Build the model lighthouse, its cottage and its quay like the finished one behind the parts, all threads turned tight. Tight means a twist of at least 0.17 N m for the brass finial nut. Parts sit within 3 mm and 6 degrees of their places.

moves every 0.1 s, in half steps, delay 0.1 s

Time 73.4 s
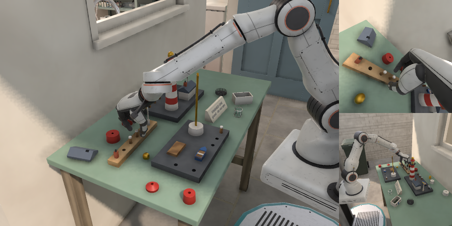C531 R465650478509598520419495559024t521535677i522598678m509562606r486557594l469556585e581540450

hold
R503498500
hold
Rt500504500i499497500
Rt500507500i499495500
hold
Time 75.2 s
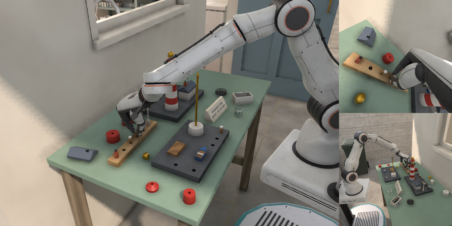C531 R465651478508598520419495559000t521552677i523581678m509562605r486557593l470556584e581541450

Rm500500495r500500496l501501496
Rm500500495r500500496l501501496
Rr500501496
Rm500500496r500501496l500501497
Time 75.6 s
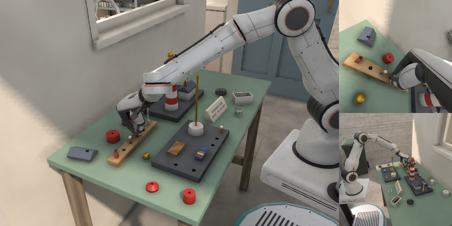C531 R465651478509598520419495559000t521553677i523581678m509562598r486557587l470557579e581541450

R503494500m500500496r500501496l500501497
R503474500
R503450497t502510497m500500496r500501496l500501497
R514430480498506501500
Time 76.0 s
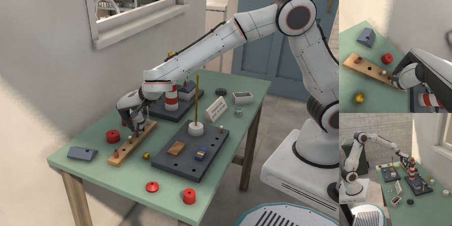C531 R465648478508598520419495559000t521553677i523581678m509562594r486558583l469558575e582540450

R528424459500514500500m500501497r500502497l500501497
R544432438502524499500
R554446426502532499500m500502498r499502499l500501499
R566458421502536499500
